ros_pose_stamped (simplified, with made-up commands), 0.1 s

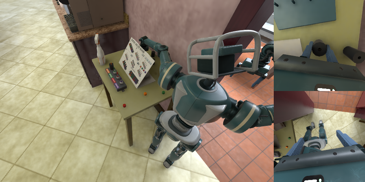R 279 -139 360, -1 0 -100, 0 -100 0, 110. L 423 743 40, 15 19 -97, 79 -62 0, 42. Base. Camera -536 -18 907, 47 41 -78, 66 -75 1
right_pose: {position: {x: 0.2791, y: -0.1390, z: 0.3600}, orientation: {x: -1.000, y: 0.000, z: 0.006, w: 0.002}}
right_gripper: {position: 0.1100}
left_pose: {position: {x: 0.4227, y: 0.7432, z: 0.0396}, orientation: {x: -0.893, y: -0.433, z: -0.110, w: 0.055}}
left_gripper: {position: 0.0419}
base: {forward: 0.0000, left: 0.0000, turn_left: 0.000}

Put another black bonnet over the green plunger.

right_pose: {position: {x: 0.2791, y: -0.1391, z: 0.3597}, orientation: {x: -1.000, y: 0.000, z: 0.006, w: 0.002}}
left_pose: {position: {x: 0.4221, y: 0.7424, z: 0.0496}, orientation: {x: -0.893, y: -0.433, z: -0.109, w: 0.056}}
left_gripper: {position: 0.0369}
base: {forward: -0.0001, left: 0.0000, turn_left: 0.000}
